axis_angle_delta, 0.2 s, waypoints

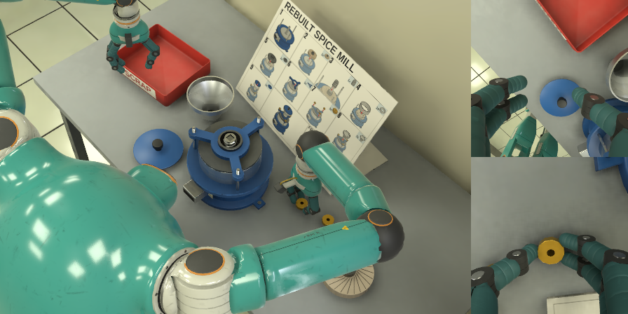R 463 -181 18, -1 0 -100, 42 91 0, 22, tips 0 -20 146, 12 18 147, -12 19 146. L 441 318 203, 0 1 -100, 66 -76 -1, 48, tips 0 33 146, 12 -32 146, -12 -32 146. Base. Camera -293 -529 1382, 46 34 -82, 60 -80 1

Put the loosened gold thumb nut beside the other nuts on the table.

right position: 0.0 0.0 1.0; rotation: -0.15 -0.41 0.90 0.5; gripper: 2.7; thumb: 0.0 -0.3 0.0; index: 0.0 0.3 0.0; middle: 0.0 0.3 0.0
left position: 0.0 0.0 0.1; rotation: -0.13 -0.08 -0.99 0.7; gripper: 4.9; thumb: 0.0 0.0 0.0; index: 0.0 0.0 0.0; middle: 0.0 0.0 0.0
base: 0.0 0.0 0.0
